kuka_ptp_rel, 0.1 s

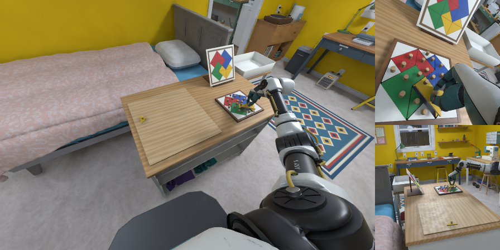R joints 34 56 64 55 -65 -5, 514 -649 56, 1 7 -100, 96 -28 -1, 1, tips 15 35 125, 16 59 126, 6 44 71, -10 41 64, -21 40 57. Torso joints 249. Base. Camera 123 -38 579, 56 -27 -79, -39 -92 4

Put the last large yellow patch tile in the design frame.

GRIP(0.0)
